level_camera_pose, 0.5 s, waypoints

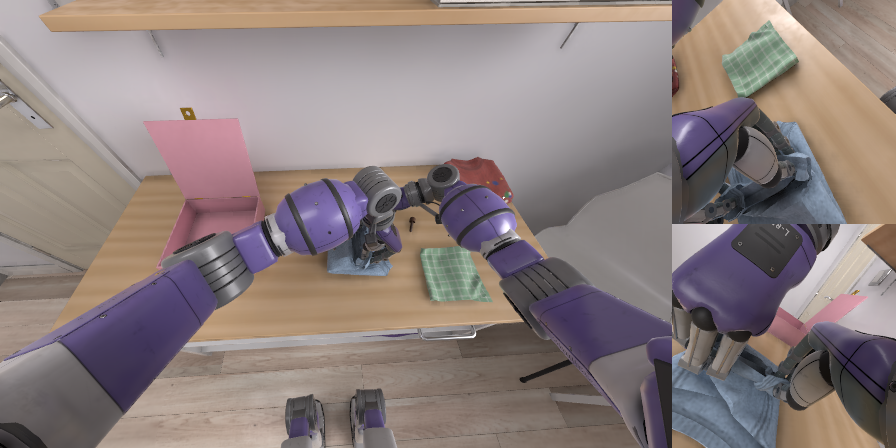R 79 512 358, -42 91 -3, -91 -42 -2, 4, tips 15 38 123, 21 56 126, 4 58 126, -14 61 123. L 83 513 255, -42 91 -3, -91 -42 -2, 5, tips 15 -36 123, 21 -56 125, 4 -58 125, -14 -61 123. Base. Head -5 55. Camera 1308, 0 82 57, 100 0 0
R520628339458591497409458498004t500500500i500500500m500500500r500500500 L521628314458591497409458498005t500500500i500500500m500500500r500500500 B500500500 E500500

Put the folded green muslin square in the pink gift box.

R529629340485599499401485498037t500483501i500518499m500515500r501512498 L530629314485599499401485498037t501516501i499483500m500484500r501489498
